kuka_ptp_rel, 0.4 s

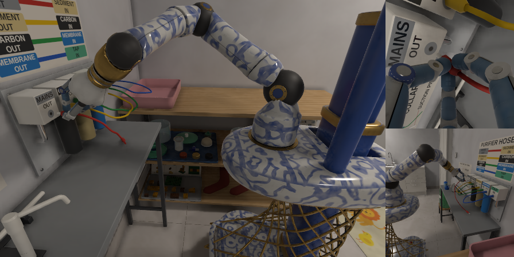R joints 33 56 82 106 68 -71 94, 662 118 1016, 76 -15 -63, -62 11 -78, 6, tips 0 -7 145, 12 5 147, -13 5 146. Torso joints 495. Base. Camera 297 602 1226, 5 -89 -46, -100 -6 1

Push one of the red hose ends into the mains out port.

PTP_REL {A1 -1.58, A2 0.60, A3 -1.35, A4 -2.26, A5 -0.76, A6 -0.05, A7 0.17}
GRIP(4.5)
SET_thumb({thumb_x 0.0, thumb_y 1.9, thumb_z -1.0})
SET_index({index_x -4.6, index_y -2.0, index_z -4.5})
SET_middle({middle_x 4.5, middle_y -3.0, middle_z -3.7})
